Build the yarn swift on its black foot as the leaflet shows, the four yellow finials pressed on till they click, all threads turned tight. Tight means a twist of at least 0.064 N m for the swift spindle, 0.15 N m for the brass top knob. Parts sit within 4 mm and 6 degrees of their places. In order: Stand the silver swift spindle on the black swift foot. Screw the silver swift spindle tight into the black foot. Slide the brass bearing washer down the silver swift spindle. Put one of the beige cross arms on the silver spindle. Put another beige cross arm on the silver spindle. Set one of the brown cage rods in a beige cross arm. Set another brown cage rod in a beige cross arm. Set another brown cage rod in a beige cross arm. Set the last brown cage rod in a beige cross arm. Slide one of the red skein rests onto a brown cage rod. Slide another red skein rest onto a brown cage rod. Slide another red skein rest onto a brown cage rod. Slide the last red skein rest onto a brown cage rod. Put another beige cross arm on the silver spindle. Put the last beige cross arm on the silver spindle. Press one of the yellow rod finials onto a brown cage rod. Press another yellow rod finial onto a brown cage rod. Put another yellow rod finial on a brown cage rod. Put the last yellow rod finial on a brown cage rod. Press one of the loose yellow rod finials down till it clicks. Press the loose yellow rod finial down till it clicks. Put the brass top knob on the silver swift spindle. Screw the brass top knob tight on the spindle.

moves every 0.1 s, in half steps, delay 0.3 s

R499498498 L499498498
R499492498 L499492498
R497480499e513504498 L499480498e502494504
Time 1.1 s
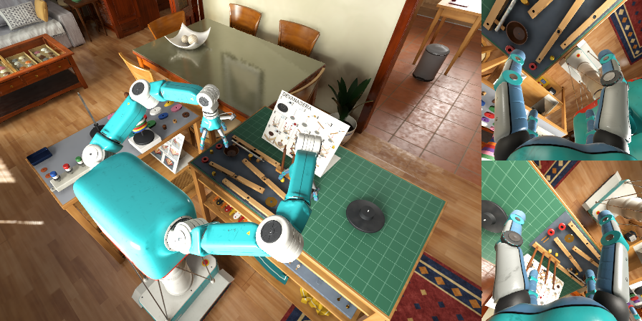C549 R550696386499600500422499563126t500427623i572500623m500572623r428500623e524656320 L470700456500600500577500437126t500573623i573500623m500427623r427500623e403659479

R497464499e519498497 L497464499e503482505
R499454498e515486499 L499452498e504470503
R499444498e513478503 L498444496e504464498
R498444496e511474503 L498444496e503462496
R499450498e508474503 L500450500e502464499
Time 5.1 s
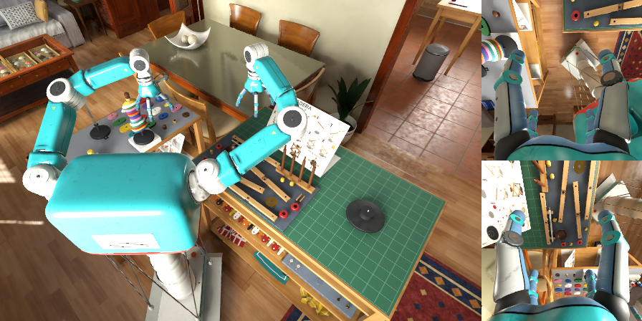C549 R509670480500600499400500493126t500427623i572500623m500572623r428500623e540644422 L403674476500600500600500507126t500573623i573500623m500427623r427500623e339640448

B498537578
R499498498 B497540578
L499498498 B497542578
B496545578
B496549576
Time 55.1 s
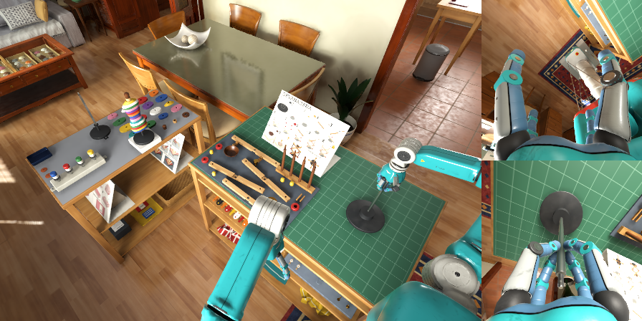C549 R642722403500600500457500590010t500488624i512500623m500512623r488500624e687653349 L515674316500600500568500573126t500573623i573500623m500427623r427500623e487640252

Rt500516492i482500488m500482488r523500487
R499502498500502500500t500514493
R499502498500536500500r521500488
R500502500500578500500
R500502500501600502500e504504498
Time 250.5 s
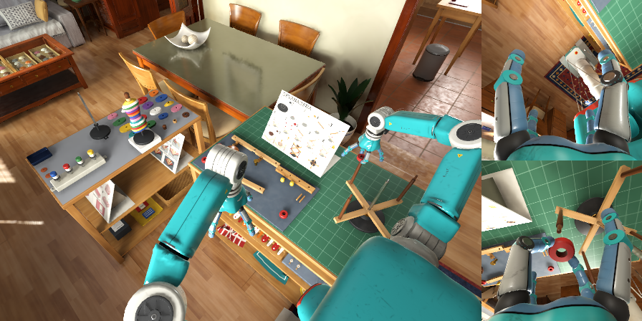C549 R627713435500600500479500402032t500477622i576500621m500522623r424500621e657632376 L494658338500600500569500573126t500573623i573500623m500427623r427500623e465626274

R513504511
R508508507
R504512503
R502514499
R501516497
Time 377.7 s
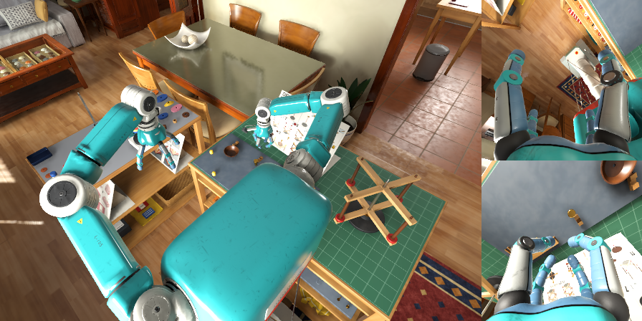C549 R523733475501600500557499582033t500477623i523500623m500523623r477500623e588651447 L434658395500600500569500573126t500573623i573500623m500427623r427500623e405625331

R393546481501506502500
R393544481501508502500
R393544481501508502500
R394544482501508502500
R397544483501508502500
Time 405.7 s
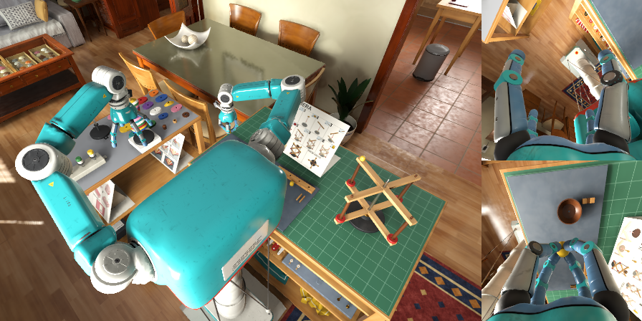C549 R488720493500600501599501483012t500489622i513500623m500515623r488500622e558650473 L406658420500600500569500573126t500573623i573500623m500427623r427500623e378626357

R520470492498518501500
R507486496500506500500
hold
R500498500
hold
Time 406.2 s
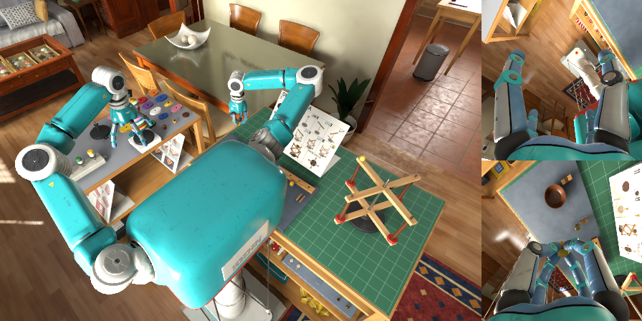C549 R497707489500600500589500455012t500489622i513500623m500515623r488500622e565640466 L406658420500600500569500573126t500573623i573500623m500427623r427500623e378626357

hold
R504498498
B496500501
B490500501
Rt500518488i471501478m501471478r528501480 B483500500
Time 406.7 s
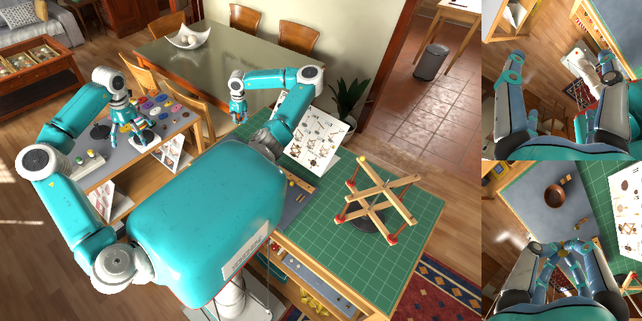C549 R497706489500600500589500454012t500489622i513500623m500515623r488500622e565640466 L406658420500600500569500573126t500573623i573500623m500427623r427500623e377626357

B476500498
B469501495
B462501495
B455502495
B450502496
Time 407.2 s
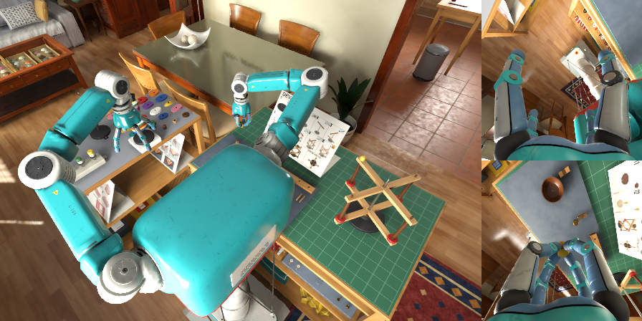C549 R502707484500600500590500456012t500489622i513500622m500515622r488500622e569640462 L412658413500600500568500574126t500573623i573500623m500427623r427500623e383626351

B445502498
B440501500
B437501501
B433501502
B430501503
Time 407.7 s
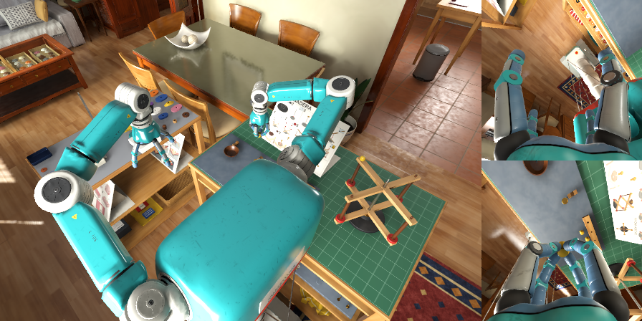C549 R523706466500600500589500455012t500489622i513500622m500514622r488500622e589639444 L432658396500600501568500573126t500573623i573500623m500427623r427500623e401625334

B428501503
R542482467505502504500 B428501504
B428501505
Ri471501479m501471478r528501480 B429500506
R475514522 B430501504
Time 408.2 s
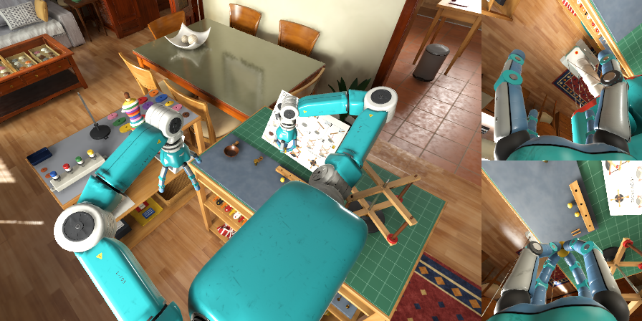C549 R554705436500600501589501455012t500489622i513500622m500514622r488500622e625634410 L464656366499600501568500573126t500573623i573500623m500427623r427500623e434623302

Ri471501478m501471478r528501480 B434500503
Ri471501478m501471478r528501480 B437500503
Ri471501478m501471478r528501480 B440500503
Ri471501478m501471478r528501480 B444501503
Ri471501478m501471478r528501480 B449500503
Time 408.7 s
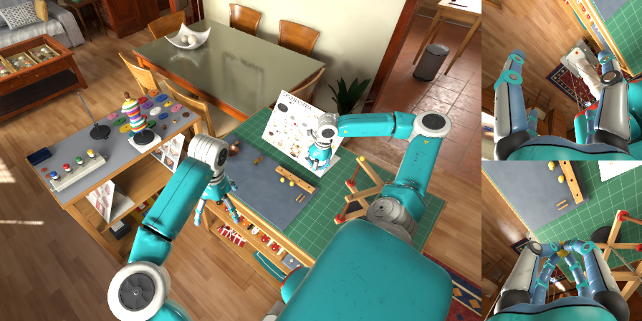C549 R576707417500600500590500456012t500489622i513500622m500514622r488500622e643640396 L485659346500600500567500574126t500573623i573500623m500427623r427500623e457626283

Ri471501479m501471478r528501480 B455500504
Ri471501479m501471478r528501480 B461500503
Ri471501479m501471478r528501480 B467500502
Ri471501479m501471478r528501480 B474500502
Ri471501479m502471478r528501480 B481500502
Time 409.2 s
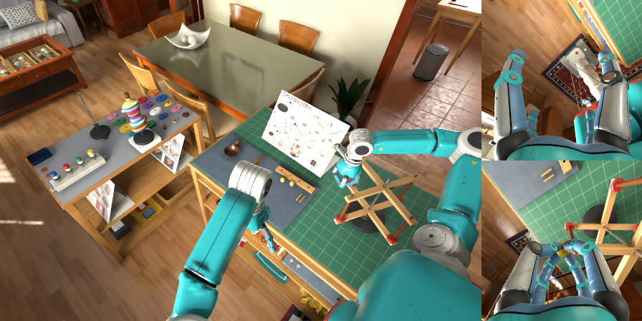C549 R598706396500600500590500456012t500489622i513500622m500514622r488500622e667640374 L508658324500600500566500575126t500573623i573500623m500427623r427500623e482626260

Ri471501479m502471478r527501480 B488500502
Ri471501479m502471478r527501480
Ri471501479m502471478r528501480
Ri471501479m502471478r528501480
Ri471501479m502471478r527501480
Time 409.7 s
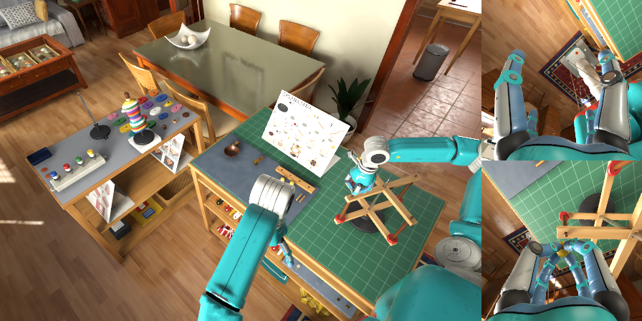C549 R605706390500600501590500457012t500489622i513500622m500514622r488500622e673640369 L515658318500600501566500575126t500573623i573500623m500427623r427500623e489626254

Ri471501478m502470477r527501480
Ri471501478m502470477r527501480
Ri471501478m502470477r527502480
Ri471501478m502470477r527502480
Ri471502478m502470477r527502480
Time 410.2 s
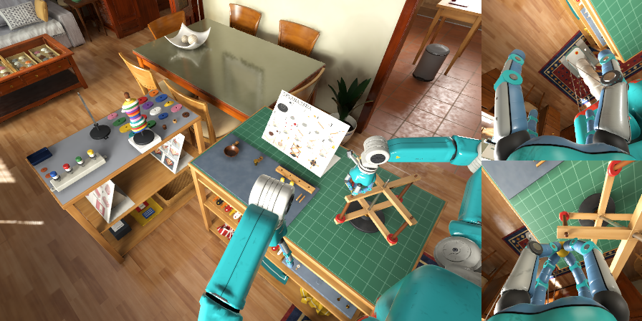C549 R605706390500600500590500457012t500489622i513500622m500514622r488500622e673640369 L515658318500600500566500575126t500573623i573500623m500427623r427500623e489626253

Ri471502478m502470477r527502480
R503504496i471502478m502470477r527502480
R507510487500504500500i471502478m502470477r527502480
R512518480500506500500i471502478m502470477r527502480
R511526483i471502478m502470477r527502480
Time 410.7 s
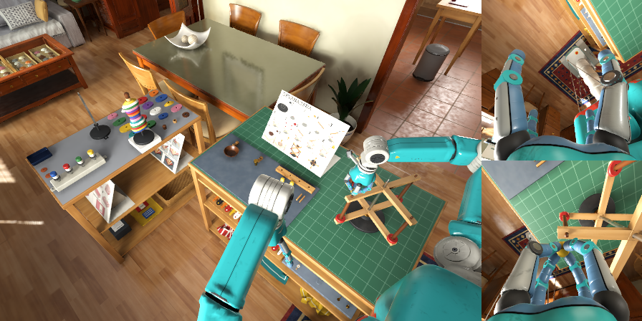C549 R605706390500600500590500457012t500489622i513500622m500514622r488500622e673640369 L515658318500600500566500575126t500573623i573500623m500427623r427500623e489626253

R505528493i471502478m502470477r527502480
R501518497i471502478m502470477r527502480
Ri471502478m502470477r527502480
Ri471502478m502470477r527502480
Rt501517489i471502478m502470477r527502480
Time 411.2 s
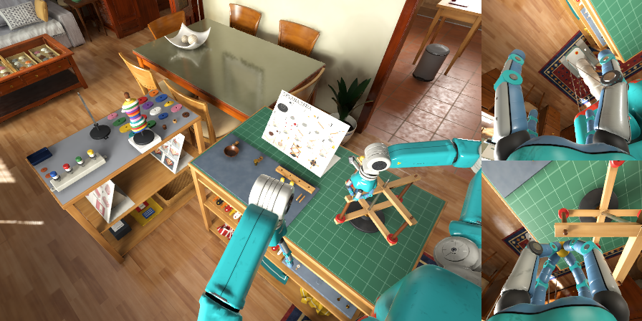C549 R606711387500600500589500454012t500489622i513500622m500514622r488500622e674640368 L515658318500600500566500575126t500573623i573500623m500427623r427500623e489626253

Ri471502478m502470477r527502480
Ri471502478m502470477r527502480
Ri471502478m502470477r527502480
Rt501518489i471502478m502470477r527502480
Rt501518489i471502478m502470477r527502480
R502502499i471502478m502470477r527502480
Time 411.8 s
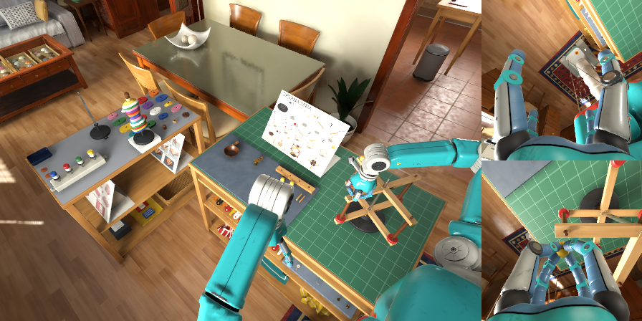C549 R606711387500600500589500454012t500489622i513500622m500514622r488500622e674640368 L515658318500600500566500575126t500573623i573500623m500427623r427500623e489626253

R502504499t501518488i471502478m502470477r527502480
R502506499t501518488i471502478m502470477r527502480
Rt501518488i471502478m502470477r527502480
Rt501518488i471502478m502470477r527502480
Rt501518488i471502478m502470477r527502480
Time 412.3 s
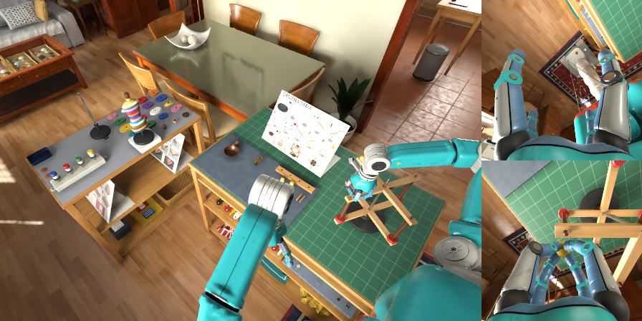C549 R606712387500600500589500454012t500489622i513500622m500514622r488500622e674640368 L515658318500600500566500575126t500573623i573500623m500427623r427500623e489626253

Ri471502478m502470477r527502480
R501502502i471502478m502470477r527502480
R501504511499500498500t501518489i471502479m502470477r527502481
R502504517t501518489i471502479m502470477r527502481
R501504520t501518489i471502479m502470477r527502481
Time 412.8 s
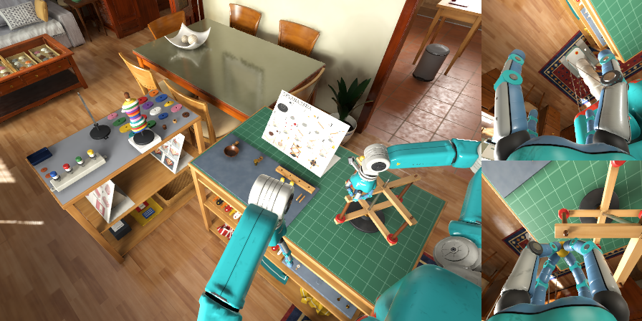C549 R606712387500600500589500454012t500489622i513500622m500514622r488500622e674640368 L515658318500600500566500575126t500573623i573500623m500427623r427500623e489626253

R501506515501500497500t501518488i471502478m502470477r527502480
R502508508t501518488i471502478m502470477r527502480
R501508502t501518488i471502478m502470476r527502480
R502508499t501518489i471502479m502470477r527502481
R501508497t501518489i471502479m502470477r527502481
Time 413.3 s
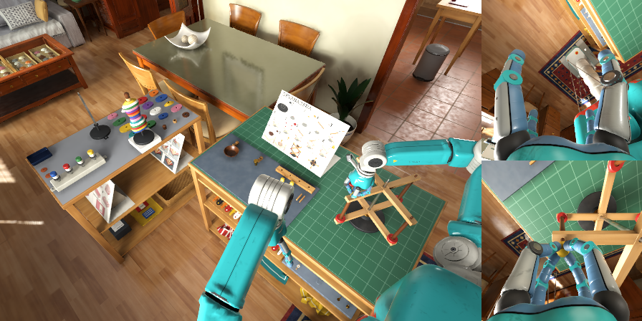C549 R606713391502600500589499454012t500489622i513500622m500514622r488500622e673642370 L515658318500600500566500575126t500573623i573500623m500427623r427500623e489626253

R501508497t501518488i471502478m502470477r527502480
R502508499t501518488i471502478m502470477r527502480
R502508499t501518488i471502478m502470477r527502480
R502508499t501518488i471502478m503470477r527502480
Rt501518489i471502478m503470477r527502481
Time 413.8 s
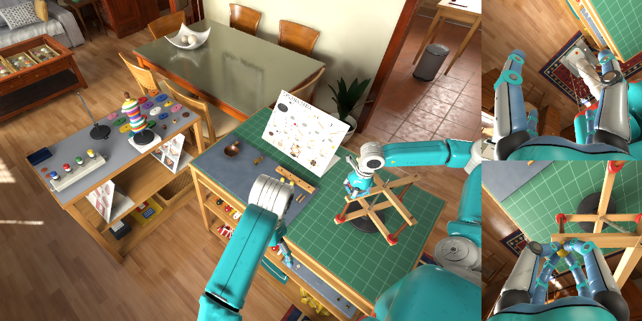C549 R606714391502600500589498454012t500489622i513500622m500514622r488500622e672643370 L515658318500600500566500575126t500573623i573500623m500427623r427500623e489626253

Rt501518489i471502478m503470477r527502481
R499502498t501518489i471502478m503470477r527502481
Rt501518488i471502478m503470477r527502480
Rt501518488i471502478m503470477r527502481
Rt501518488i471502478m503470477r527502481
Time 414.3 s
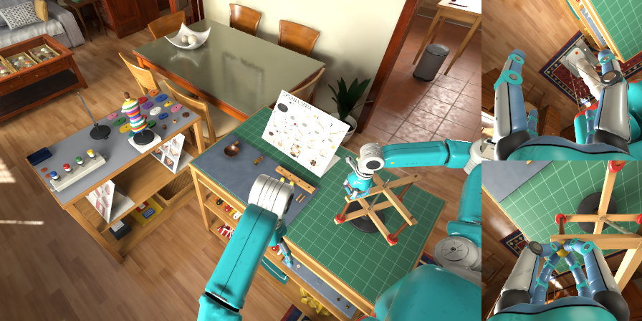C549 R607716391502600500589498454012t500489622i513500622m500514622r488500622e672644370 L515658318500600500566500575126t500573623i573500623m500427623r427500623e489626253

Rt501518489i471502478m503470477r527502481
R502502499t501518489i471502478m503470477r527502481
R502504499t501518489i471502478m503470477r527502481
R502508499t501518488i471502478m503470477r527502481
R502510499t501518488i471502478m503470477r527502481
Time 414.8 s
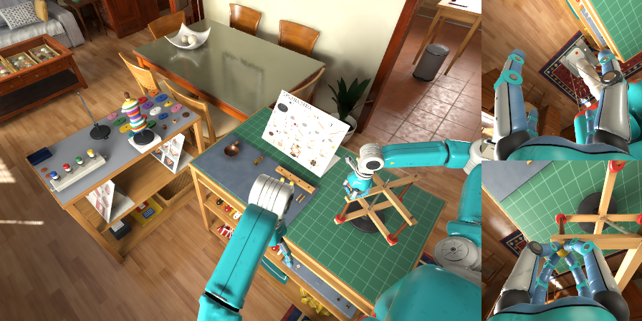C549 R606716391502600500589498454012t500489622i513500622m500514622r488500622e672644370 L515658318500600500566500575126t500573623i573500623m500427623r427500623e489626253

R500512500t501518488i471502478m503470477r527502481
R499514498501500497500t501518489i471502478m503470477r527502481
R501516497502500495500t501518489i471502478m503470477r527502481
R499514498502500495500t501518489i471502478m503470477r527502481
R499514498502500495500t501518489i471502478m503470477r527502481
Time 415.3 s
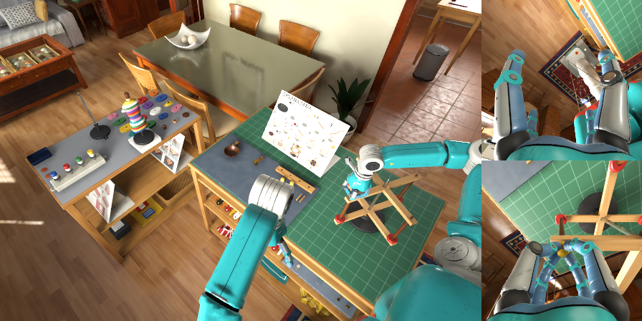C549 R606717391502600500589498454012t500489622i513500622m500514622r488500622e672644371 L515658318500600501566500575126t500573623i573500623m500427623r427500623e489626254

R499518498t501518489i471502478m503470477r527502481
R500520500t501518489i471502479m503470477r527502481
R501502502500500500500t500519487m500472481r528500479
R502502499
hold
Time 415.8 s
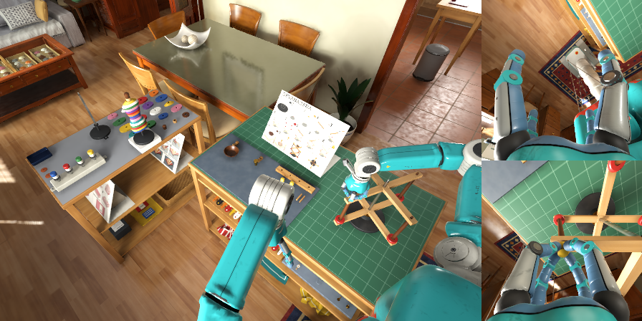C549 R606719391506600502589496454012t500489622i513500622m500514622r488500622e670647372 L515658318500600501566500575126t500573623i573500623m500427623r427500623e489626253

hold
hold
hold
Rt500518488i472500480m500473481r527500480
R502502499498500501500t500509495i485500492m500486493r514500492
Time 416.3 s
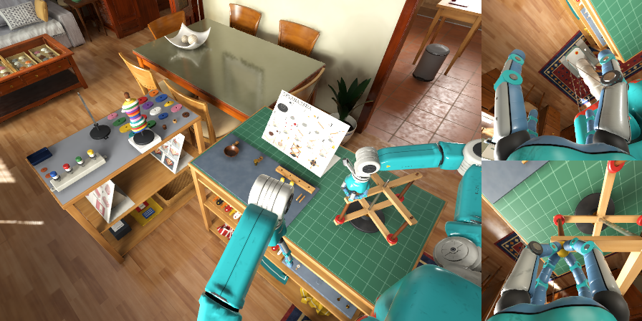C549 R606719391506600502589496454012t500490622i513500622m500515622r488500622e670646372 L515658318500600500566500575126t500573623i573500623m500427623r427500623e489626253

R504500498497500504500t500499500i499500500m500499500r500500501
R502500499t500498500i501500500m500501500r499500500
R502500499499500503500t500498500i502500500m500502500r498500500
R502498499497500504500t500497499i503500499m500503499r497500499
R502494499t500490500i509500500m500509500r491500500
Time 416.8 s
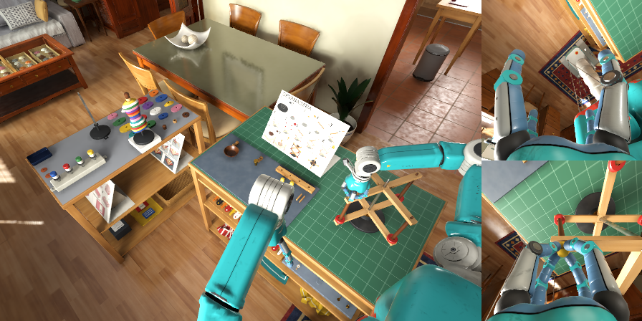C549 R606718391505600501589496454014t500488622i514500623m500516623r487500623e671646372 L515658318500600500566500575126t500573623i573500623m500427623r427500623e489626254

R502474499t500490501i511500500m500511501r488500500
R502454499503500496500i508500500m500507501r491500500
R500450500504500495500i503500500m500501500r496500500
R499458498502500495500
R502476499t500499500
